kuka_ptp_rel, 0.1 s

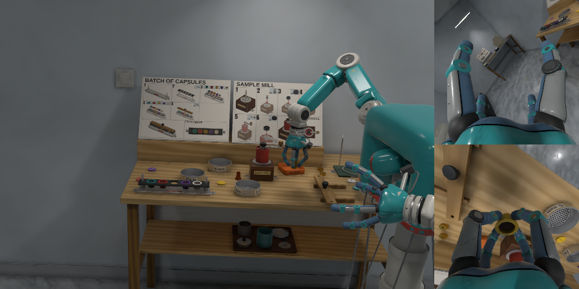R joints 38 118 -66 131 96 -54 54, 252 -488 124, 0 1 -100, 88 -47 -1, 27, tips 0 -19 122, 19 0 122, 0 21 122, -20 0 123. L joints 1 54 35 123 -72 56 -115, 415 377 385, 72 -69 -7, -69 -72 2, 126, tips 0 73 123, 73 0 123, 0 -73 123, -73 0 123. Torso joints 460. Base. Camera 880 1340 844, -16 -93 -32, -99 15 4

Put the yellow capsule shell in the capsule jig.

R: GRIP(11.0)
L: PTP_REL {A1 0.05, A2 0.01, A3 -0.11, A4 0.02, A5 -0.08, A6 -0.07, A7 0.05}
SET_base({forward 24.0, left 0.1, turn_left -0.57})
